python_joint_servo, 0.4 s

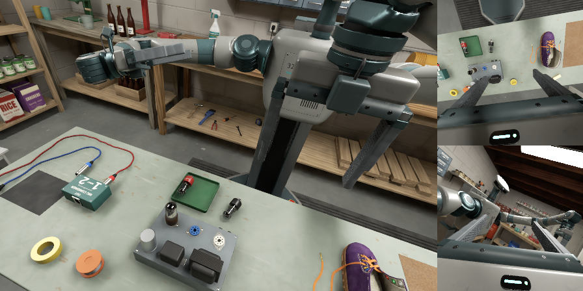R joints 50 80 -45 103 10 93 -104, 385 -350 399, -40 88 25, 88 30 36, 128. L joints 108 10 -79 72 -77 109 -114, 637 8 344, 0 0 -100, 0 100 0, 128. Torso joints 646. Camera 933 -58 575, -75 -22 -63, -35 93 10
right.servo_j([0.879, 1.396, -0.791, 1.792, 0.173, 1.623, -1.815])
right.gripper.move(0.128)
left.servo_j([1.893, 0.179, -1.371, 1.253, -1.337, 1.905, -1.997])
left.gripper.move(0.128)
torso.move(0.646)

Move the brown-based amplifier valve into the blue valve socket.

right.servo_j([1.133, 1.203, -0.998, 1.721, -0.176, 1.640, -1.934])
left.servo_j([1.893, 0.180, -1.371, 1.254, -1.337, 1.904, -1.996])
